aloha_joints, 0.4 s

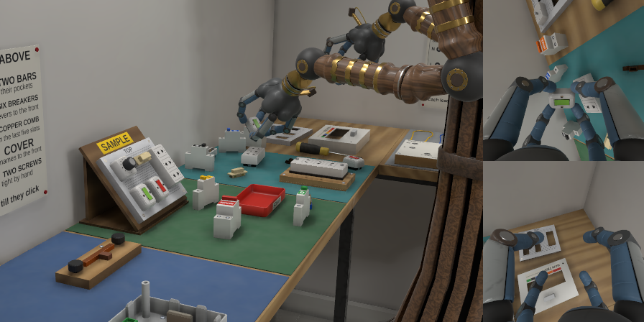R joints 12 -26 -9 137 1 -65 128, 525 -235 232, 72 1 -69, -48 -71 -51, 109, tips 0 -64 179, 64 0 179, 0 65 179, -64 0 179. L joints 7 -29 -9 122 2 -48 37, 512 178 105, 70 -9 -70, -58 -65 -50, 53, tips 0 33 178, 33 1 177, 0 -39 178, -36 0 177. Torso joints 578. Camera -686 1543 526, 65 -71 -28, -73 -68 3
[0.130, -0.512, -0.165, 2.123, 0.028, -0.834, 0.642, 0.27, 0.000, 0.033, 0.178, 0.033, 0.001, 0.177, 0.000, -0.039, 0.178, -0.036, 0.000, 0.177, 0.215, -0.461, -0.157, 2.397, 0.016, -1.139, 2.238, 0.56, 0.000, -0.064, 0.179, 0.064, 0.000, 0.179, 0.000, 0.065, 0.179, -0.064, 0.000, 0.179, 0.578]

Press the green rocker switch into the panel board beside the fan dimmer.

[0.179, -0.251, -0.430, 2.023, -0.053, -1.236, 1.056, 0.19, 0.000, 0.025, 0.175, 0.026, -0.003, 0.173, -0.001, -0.024, 0.172, -0.025, 0.000, 0.174, 0.215, -0.461, -0.156, 2.397, 0.018, -1.139, 2.237, 0.56, 0.000, -0.065, 0.179, 0.065, 0.000, 0.179, 0.000, 0.065, 0.179, -0.065, 0.000, 0.179, 0.578]
